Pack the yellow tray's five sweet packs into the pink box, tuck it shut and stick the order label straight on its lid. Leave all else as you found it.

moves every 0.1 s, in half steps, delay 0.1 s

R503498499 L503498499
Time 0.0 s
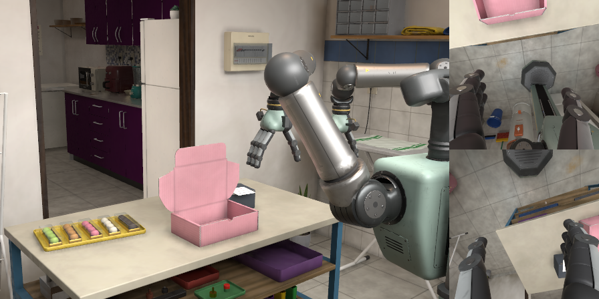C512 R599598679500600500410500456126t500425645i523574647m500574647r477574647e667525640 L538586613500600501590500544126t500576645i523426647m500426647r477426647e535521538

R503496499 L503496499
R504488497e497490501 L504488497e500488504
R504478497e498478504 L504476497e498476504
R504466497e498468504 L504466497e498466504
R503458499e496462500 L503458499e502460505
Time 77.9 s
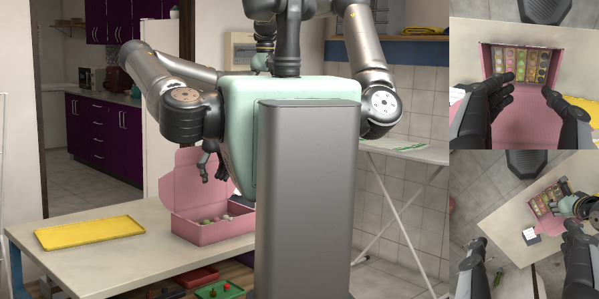C512 R533548671500600500402500482126t500425645i523574647m500574647r477574647e588475615 L494611657500600501423500437041t500537645i523478647m500478647r477478647e439515614

Lt500488500r500503500
Lt500488500r500503500
Lt500497499i500503499m500503499r500503499
Lt500495498i500504499m500504499r500504499
Lt500497500i500500501m500500501r500501500 B500498503
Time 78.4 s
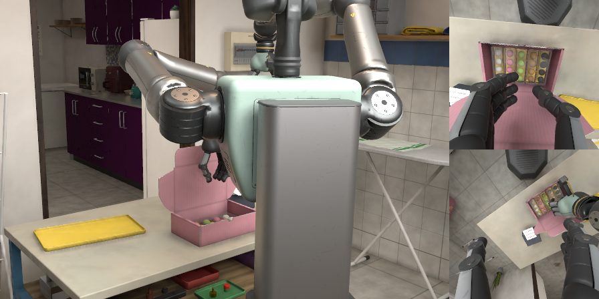C512 R533548671500600500402500482126t500425645i523574647m500574647r477574647e588475615 L494611657500600501423500437023t500523645i523483646m500483646r477482646e439515614

Lt500498500i500499500m500499500 B500489512
Lt500496499i500501499m500501499r500501499 B499477526
Lt500499500i500499500m500499500r500499500 B499464541
B500453552
Lt500500501 B501445561
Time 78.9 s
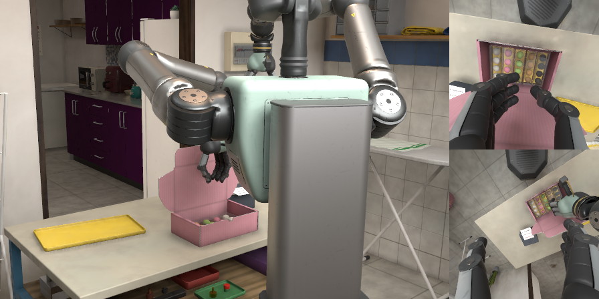C512 R531548672500600500404501471126t500425645i523574647m500574647r477574647e593475623 L494611654500600501430501428020t500520644i523483646m500483646r477483646e445515605

B501439568
B501437572
B501439570
B502442567
B501447562
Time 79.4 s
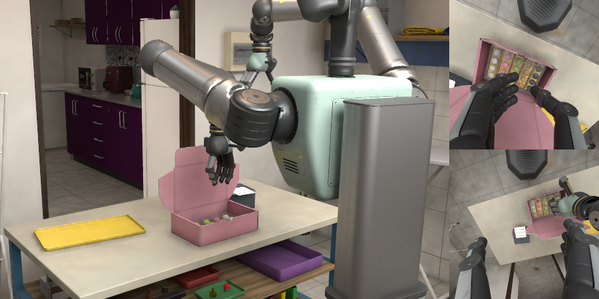C512 R529548675500600500414500449126t500425645i523574647m500574647r477574647e599476643 L497611648500600501449500414020t500520645i523482647m500482647r477482646e462515586

B500455552
B500465540
B500476527
B500490512
hold
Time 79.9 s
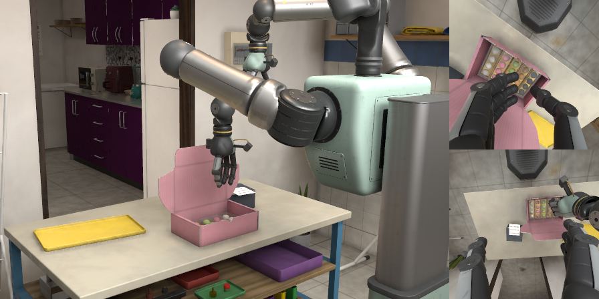C512 R527548676500600500423500436126t500425645i523574647m500574647r477574647e601475653 L500611645499600500464500407020t500520645i523482647m500482647r477482646e472515579

hold
hold
hold
hold
hold
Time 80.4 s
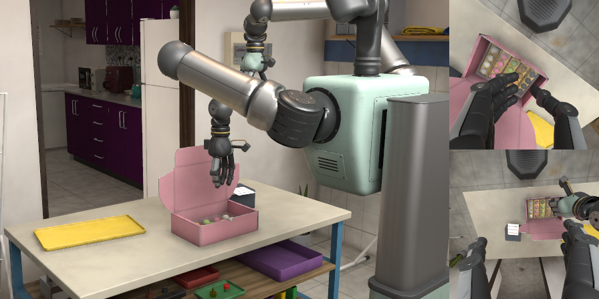C512 R526548675500600500423500436126t500425645i523574647m500574647r477574647e601475653 L498611644500600501464501407020t500520645i523482647m500482647r477482646e472515579

hold
hold
hold
R498516508500486500500t500502500i500498500m500498500r500498500 L489490499500514500500
R493536521500468500500t500506500i500494500m500494500r500494500 L478482502500530500500
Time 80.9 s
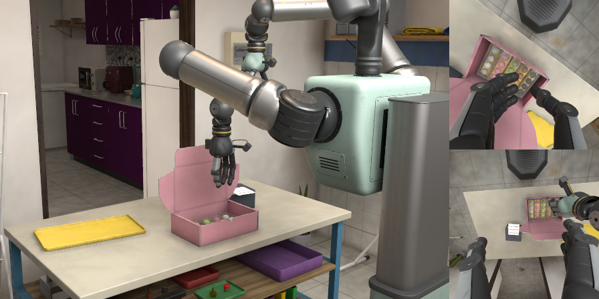C512 R526549676500600500426500433126t500425645i523573647m500573647r477573647e601476654 L498610644500600501460500408020t500520645i523482647m500482647r477482646e472514579

R487560536500444500500t500509500i500491500m500491500r500491500 L468476505500552500500
R481576547500424500500t500510500i500490500m500490500r500490500 L458472507500572500500
R478588552499416502500t500510500i500490500m500490500r500490500e465552543 L449468506500580500500e508468489
R477588551499414502500t500508499i500490499m500490499r500490499e463564551 L443466508500580500500e512466491
R478588552501414503500t500506499i500489499m500489499r500489499e459570546 L441466509500580500500e512472495
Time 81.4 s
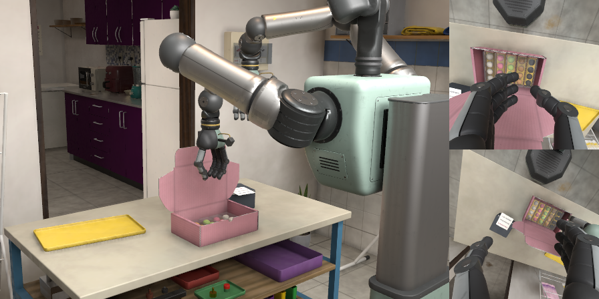C512 R521568687500600499477499403104t500438646i523559647m500559647r477559647e593487663 L487604645500600501417500444020t500520645i523482647m500482647r477482646e473507575

R480586553502416501500t500506500i500489500m500489500r500489500e459570537 L442468507500580500500e514476499
R480582549502416501500t500507500i500489500m500489500r500489500e458572532 L439472508500582500500e516478504
R482574542501418503500t500508499i500489500m500489500r500489500e459570525 L436476508500582500500e511492508
R487554532499436502500t500509500i500489500m500489500r500489500e469554515 L434480508500580500500e507504513
R494532519502458501500t500509500i500489500m500489500r500489500e477534505 L434484508502580501500e503512515
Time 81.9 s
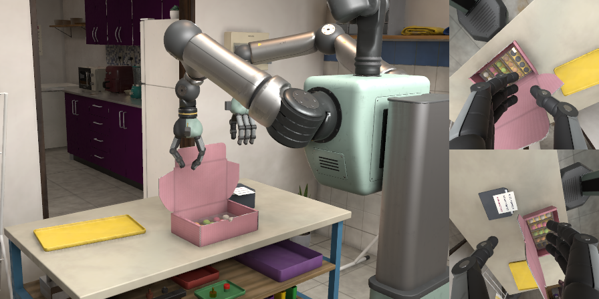C512 R514591701500600499552499414077t500447645i523542646m500542646r477542646e584504670 L469597648501600500401501517020t500520645i523482647m500482647r477482646e476503575

R499514506502478501500t500510500i500489500m500489500r500489500 L437486507502582501500e507510520
Rt500510500i500488500m500488500r500488500 L441488504499578502500e509514525
Rt500510500i500488500m500488500r500488500 L447490505501560503500e509516530
Rt500510500i500488500m500488500r500488500 L453496506500540500500e508520527
Rt500511500i500495500m500495500r500495500 L473500504500520500500e506516522
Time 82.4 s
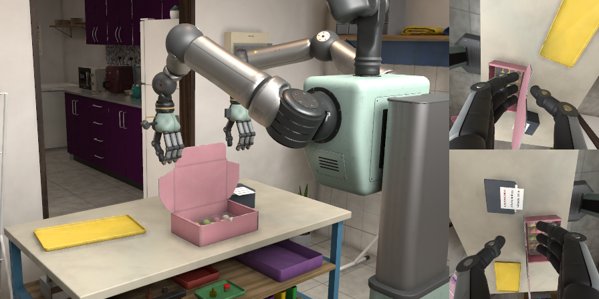C512 R514594703500600500563500423044t500462645i523524647m500524647r477524647e583505671 L450594650501600500434500576020t500520645i523482647m500482647r477482646e477506579

R503498499t500512500i500495500m500495500r500495500 Le503508511
Rt500512500
Rt500512500i500497500m500497500r500497500
Rt500507498i500496499m500496499r500496499
Rt500501500i500499500m500499500r500499500
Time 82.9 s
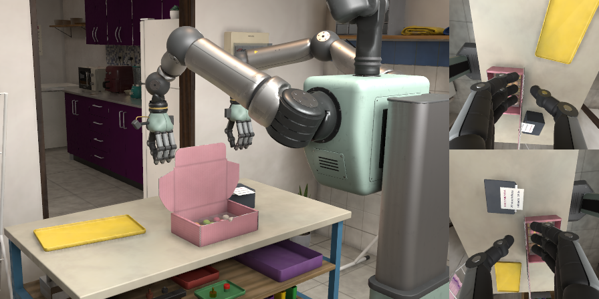C512 R514594703500600500563500423023t500477645i523518646m500518646r477518646e583505671 L449594650500600500437500577020t500520645i523482647m500482647r477482646e477506580

R505498498t500502500
Rt500506498i500498499m500498499r500498499
R505498498t500516495i500493498m500493498r500493498
Rt500501500i500501500m500501500r500501500
Rt500497502i500503501m500503501r500503501
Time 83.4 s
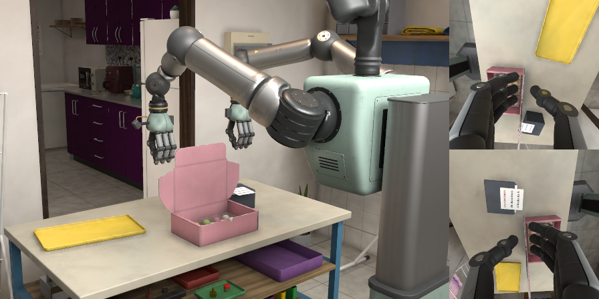C512 R514594703500600500563500422011t500486642i523514645m500514645r477514645e583505671 L449594650500600500437500577020t500520645i523482647m500482647r477482646e477506580

hold
R502508496 L504504500
R498522495502500501500 L511518504499502502500
R495538493 L517536507
R493552492502498501500e489544517 L518550510e492540514
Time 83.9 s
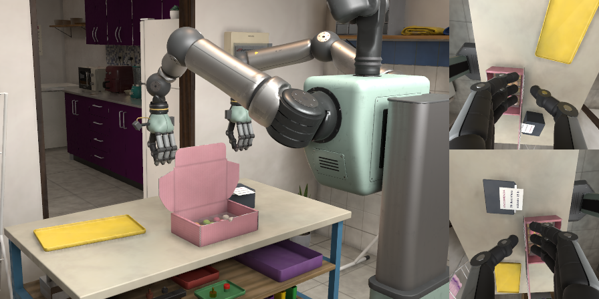C512 R513598702500600501563501422019t500481645i523518646m500518646r477518646e583507672 L451598651500600500437500578020t500520645i523482647m500482647r477482646e477508581

R495558493e489550519 L514554508e487548511
R499558497502500501500 L508554502
R501546498 L504546497
R504532497 L504532497502502501500
R504518497 L504516497
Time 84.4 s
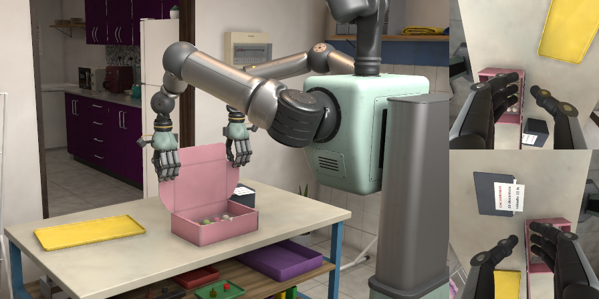C512 R512612701499600502564502423020t500481645i523518646m500518646r477518646e582516676 L452612653500600500438500578020t500520645i523482647m500482647r477482646e473517583

L504506497
hold
hold
hold
Rt500504500i500497500m500497500r500497500 Lt500496500i500503500m500504500r500503500
Rt500505500i500496500m500496500r500496500 Lt500495500i500505500m500505500r500504500
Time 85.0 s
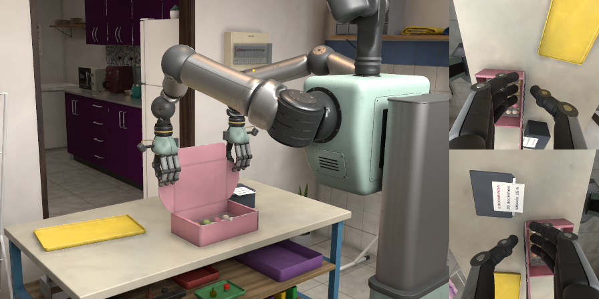C512 R512613701499600502564502423019t500481645i523518646m500518646r477518646e582517676 L452613653500600500438500578020t500520645i523482647m500482647r477482646e473517583

Rt500505500i500496500m500496500r500496500 Lt500495500i500505500m500505500r500504500
Rt500505500i500495500m500495500r500495500 Lt500495500i500505500m500505500r500504500
Rt500505500i500496500m500496500r500496500 Lt500495500i500505500m500505500r500504500
Rt500505500i500495500m500495500r500495500 Lt500495500i500505500m500505500r500504500
Rt500505500i500495500m500495500r500495500 Lt500495500i500505500m500505500r500504500
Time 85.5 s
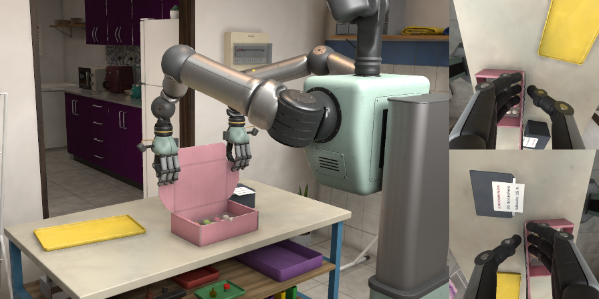C512 R512613701499600502564502423006t500488645i523512646m500512646r477512646e582517676 L452613653500600500438500578005t500513645i523489647m500490647r477488646e473517583

Rt500505500i500495500m500495500r500495500 Lt500495500i500505500m500506500r500504500
Rt500505500i500495500m500495500r500495500 Lt500499500i500505500m500502500r500505500
Rt500502499i500500499m500499500r500499500 Lt500500499i500501499m500500499r500505500
Rt500505497i500500499m500498498r500498498 Lt500496498i500502499m500503498r500500499
Rt500508495i500499498m500496497r500496497 Lt500492497i500502499m500505498r500500499
